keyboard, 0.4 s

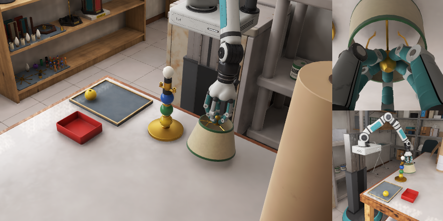R 221 839 1178, -10 98 -16, -2 -16 -99, 19, tips 0 -16 145, 16 -5 146, 10 14 147, -11 15 146, -16 -5 146. Base. Camera 1005, 2 57 82, 100 -4 0

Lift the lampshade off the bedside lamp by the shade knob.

> f22 w1 k1 x19 thumb 0 -21 18 index 27 -9 31 middle 19 23 33 ring -19 23 32 little -27 -9 30
